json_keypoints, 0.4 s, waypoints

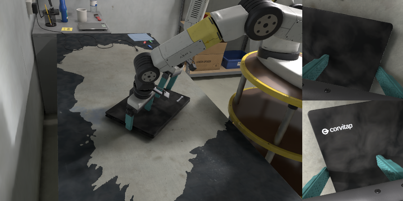R 587 -210 742, 31 0 -95, 71 67 23, 110. L 748 -47 740, -5 -31 -95, 77 59 -23, 110. Camera 989 710 1323, -30 -79 -54, -95 30 9
{"right": {"points": [550.1, -210.3, 856.3, 541.4, -253.9, 727.3, 633.2, -166.8, 757.1]}, "left": {"points": [753.3, -9.8, 854.2, 797.9, -8.4, 725.3, 697.6, -85.4, 755.2]}}

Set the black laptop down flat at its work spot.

{"right": {"points": [558.3, -201.7, 896.2, 555.7, -241.3, 765.6, 644.4, -153.5, 801.9]}, "left": {"points": [745.4, -23.8, 891.4, 782.9, -28.1, 760.2, 682.9, -101.9, 798.5]}}
